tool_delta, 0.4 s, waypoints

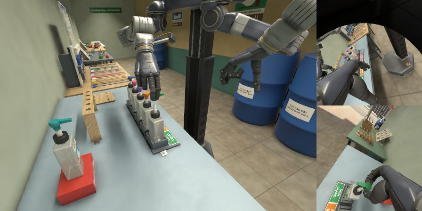R -25 202 470, 0 100 0, 15 0 -99, 17, tips 16 31 124, 24 62 126, 7 63 125, -10 43 56, -22 42 51. L 275 186 487, 1 100 0, 62 0 -79, 94, tips 15 8 124, 24 -101 125, 6 -101 125, -10 -40 66, -21 -39 60. Base. Camera 1222, -2 46 89, 100 5 0

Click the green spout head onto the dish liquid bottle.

R500499518500500500485t502521492i498488495m499489495r500499500l500500500 L500500500500500500501t500500500i500500500m500500500r500500500l500500500 B500500500
